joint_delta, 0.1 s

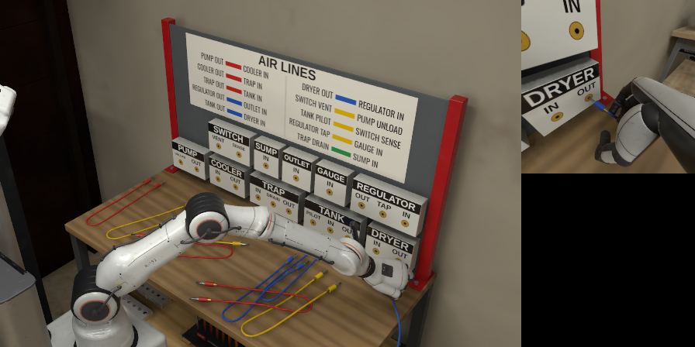R joints 41 49 72 38 21 -11, 762 -472 42, 46 28 -84, 49 -87 -2, 23, tips 24 36 155, 24 97 156, 9 62 105, -14 57 94, -30 55 84. Torso joints 438. Base. Camera -509 -989 1251, 66 53 -53, 62 -78 0

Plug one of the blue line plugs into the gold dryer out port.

R493514489521484492499t500499499i500500500m500500500r500500500l500500500 B500500500
